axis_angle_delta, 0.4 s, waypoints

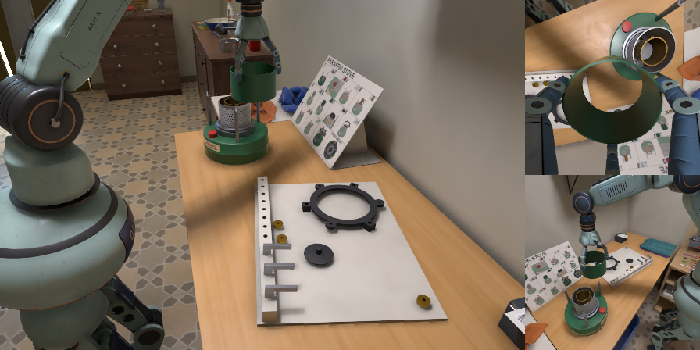R 481 338 328, 1 0 -100, 73 68 0, 131, tips 0 -74 148, 63 36 147, -64 37 147. Base. Camera 228 -729 644, 21 82 -53, 97 -26 -1

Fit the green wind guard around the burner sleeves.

position: -3.2 9.2 1.3; rotation: 0.02 0.03 1.00 8.5; gripper: 11.5; thumb: 0.0 2.5 0.3; index: -3.5 -1.9 0.2; middle: 3.4 -2.0 0.2
base: 0.0 0.0 0.0
